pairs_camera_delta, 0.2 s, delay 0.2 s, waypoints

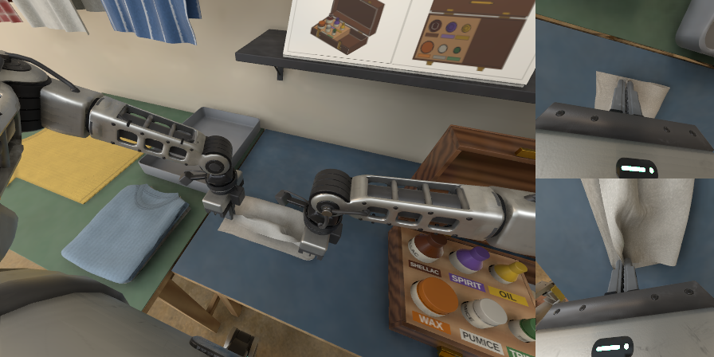R 99 162 491, -2 67 74, 35 -69 63, 2. L -102 95 562, 0 67 74, 34 -69 64, 2. Base. Head 20 48. Camera 495, 0 -67 -74

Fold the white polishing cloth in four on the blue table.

R: position x=-2 y=+4 z=-2 rotation rx=+0.0 ry=-0.5 rz=-0.5 grip=+18 | L: position x=-2 y=+6 z=-3 rotation rx=+0.0 ry=+0.1 rz=+0.0 grip=+19 | base forward=+0 left=+0 turn_left=+0.0 | head pan=+0.5 tilt=+0.0
